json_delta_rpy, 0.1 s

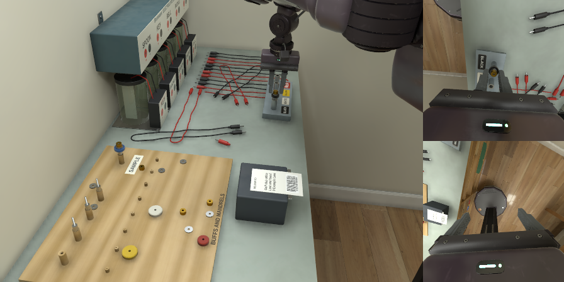R 300 -69 323, 0 0 -100, 0 -100 0, 110. L 564 112 94, 0 0 -100, 44 90 -1, 22. Base. Camera -377 631 635, 78 -25 -58, -30 -95 1

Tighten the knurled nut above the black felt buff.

{"left": {"position": {"x": 0.1, "y": -0.2, "z": -0.8}, "rotation": {"roll": 0.0, "pitch": 0.0, "yaw": 12.2}}}
